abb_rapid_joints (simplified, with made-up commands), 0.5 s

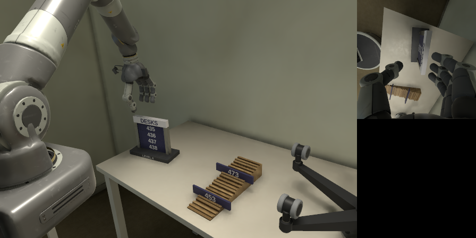R joints -9 48 14 76 -32 61 14, 722 198 274, 12 0 -99, 99 -6 12, 69, tips 0 -47 176, 30 45 178, 0 45 178, -30 45 178. Torso joints 907. Base. Camera -210 -495 652, 81 45 -38, 45 -89 -8
MoveAbsJ [-8.7,47.6,14.2,76.1,-32.5,60.6,14.3], v10, fine, tool0;
g_MoveTo 69.1;
Set_thumb [0.0,-47.1,176.0];
Set_index [30.3,45.4,177.8];
Set_middle [0.0,45.3,178.2];
Set_ring [-30.3,45.1,178.2];
Set_torso [907.5];
Set_base [0.0,0.0,0.0];

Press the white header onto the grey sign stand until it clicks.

MoveAbsJ [-8.9,44.6,14.3,80.7,-31.8,59.3,15.7], v50, fine, tool0;
g_MoveTo 69.6;
Set_thumb [0.0,-47.5,176.0];
Set_index [30.3,45.8,177.8];
Set_middle [0.0,45.9,178.2];
Set_ring [-30.3,45.5,178.3];
Set_base [0.2,0.0,0.0];
